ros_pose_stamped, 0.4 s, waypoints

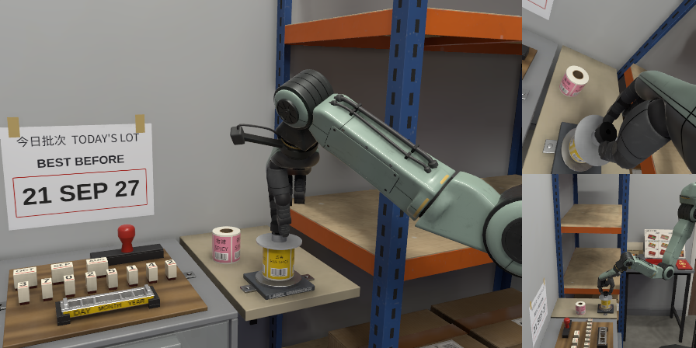R 512 389 1000, 1 1 -100, 99 -11 1, 14, tips 12 32 148, 23 77 150, 8 54 76, -14 52 67. Base. Camera -319 548 1270, 97 -14 -21, -14 -99 2
pose: {position: {x: 0.5118, y: 0.3886, z: 1.0001}, orientation: {x: -0.745, y: -0.667, z: -0.006, w: 0.001}}
gripper: {position: 0.0144}
thumb: {thumb_x: 0.0122, thumb_y: 0.0320, thumb_z: 0.1479}
index: {index_x: 0.0229, index_y: 0.0770, index_z: 0.1503}
middle: {middle_x: 0.0084, middle_y: 0.0539, middle_z: 0.0757}
ring: {ring_x: -0.0138, ring_y: 0.0522, ring_z: 0.0669}
base: {forward: 0.0000, left: 0.0000, turn_left: 0.000}

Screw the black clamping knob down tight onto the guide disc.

pose: {position: {x: 0.5108, y: 0.3882, z: 1.0011}, orientation: {x: -0.745, y: -0.667, z: -0.002, w: 0.000}}
gripper: {position: 0.0171}
thumb: {thumb_x: 0.0125, thumb_y: 0.0303, thumb_z: 0.1479}
index: {index_x: 0.0229, index_y: 0.0776, index_z: 0.1502}
middle: {middle_x: 0.0084, middle_y: 0.0536, middle_z: 0.0758}
ring: {ring_x: -0.0138, ring_y: 0.0522, ring_z: 0.0668}
base: {forward: -0.0001, left: 0.0000, turn_left: 0.000}
